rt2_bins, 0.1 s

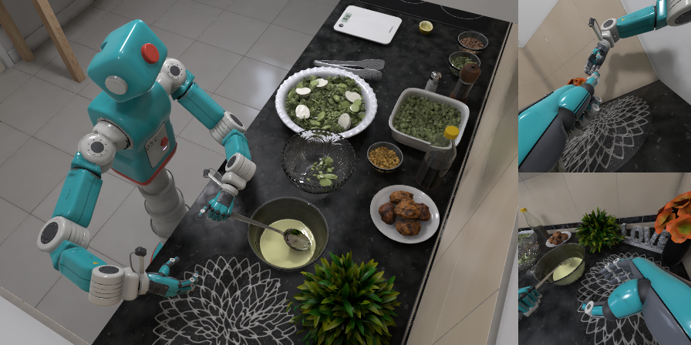R 385 -286 1100, 0 86 -50, 97 -13 -23, 41, tips 10 6 82, 14 56 82, 3 56 82, -8 56 81, -18 58 72. L 335 -145 1018, -22 -68 -70, -38 72 -58, 0, tips 36 -66 51, 15 -31 37, 3 -30 35, -8 -28 32, -20 -28 31. Camera 719 -502 1936, -31 49 -82, 88 48 -4

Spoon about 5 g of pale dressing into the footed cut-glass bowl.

0 128 128 128 128 128 128 89 128 128 128 128 128 128 128 128 128 128 128 128 128 128 128 128 128 125 127 128 128 255 128 128 128 128 128 128 128 128 128 128 128 128 128 128 128
